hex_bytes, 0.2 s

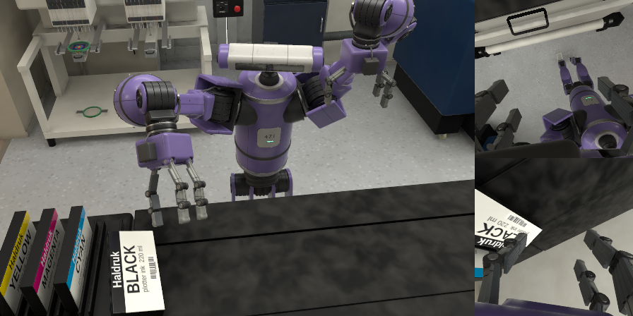R -131 648 586, 16 69 -71, 82 -49 -30, 85. L 301 612 950, 0 100 0, -99 0 -12, 128. Camera 788, 0 64 76, 100 1 0

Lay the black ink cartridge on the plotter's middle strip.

7E07417F2900817C4407D800800800800800800000
